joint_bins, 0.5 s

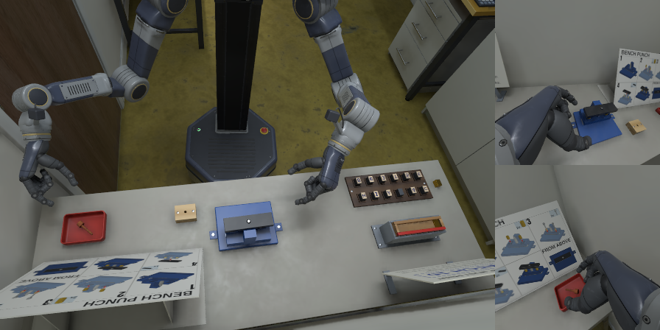R joints 49 41 -7 77 45 -74 19, 587 -457 137, 47 58 -66, 78 -62 0, 36, tips 15 12 125, 15 82 126, 6 44 74, -10 40 63, -21 39 57. L joints 44 45 -46 94 57 -68 40, 585 140 171, 9 -73 -68, -99 -12 -1, 47, tips 15 -4 124, 15 -89 125, 6 -43 74, -10 -41 64, -21 -39 59. Torso joints 529. Base. Camera 911 -50 900, -47 8 -88, 3 100 7

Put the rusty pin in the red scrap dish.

130 128 129 133 128 123 130 96 128 128 128 128 128 128 128 128 129 128 128 130 128 128 129 132 127 130 132 130 123 126 126 128 128 128 128 128 128 128 128 128 128 129 129 128 128 128 128 128 128 128
